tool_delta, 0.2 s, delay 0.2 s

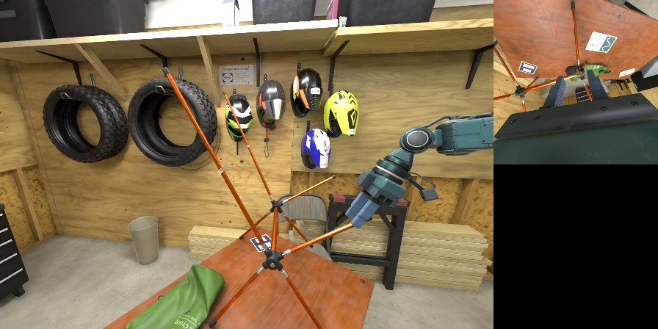R 271 250 427, -46 89 5, -25 -7 -97, 42. Camera 643, 0 25 97, 100 0 0

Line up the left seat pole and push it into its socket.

R514501525500501500464
